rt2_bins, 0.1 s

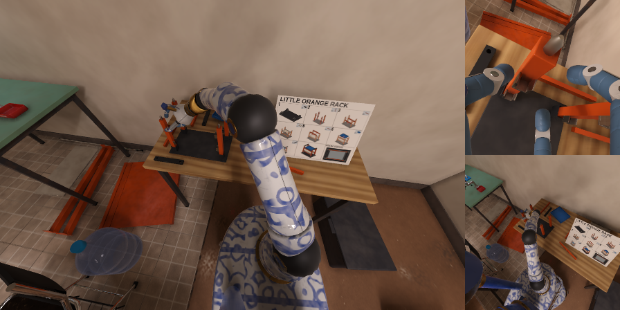R 536 477 946, 12 77 -63, 99 -15 0, 60, tips 0 -41 146, 31 18 147, -31 18 147. Base. Camera 13 156 1445, 58 4 -81, 7 -100 0

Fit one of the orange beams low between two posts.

0 126 116 139 126 131 122 144 128 128 128 128 128 128 128 128 128 128 128 128
